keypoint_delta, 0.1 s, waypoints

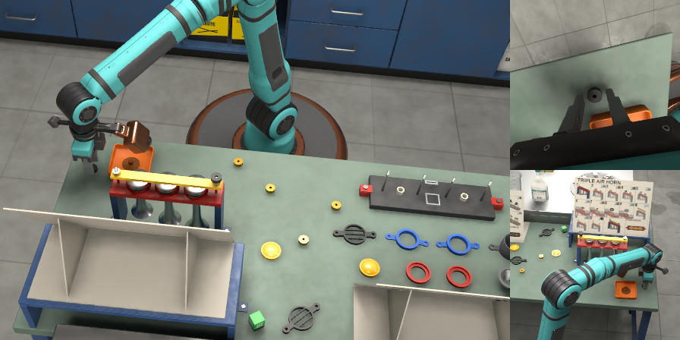R -366 1346 1124, 0 100 0, 8 0 100, 37. Camera 1374, 4 77 64, 100 -5 0

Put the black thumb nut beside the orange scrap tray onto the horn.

R500513500499500500501501500
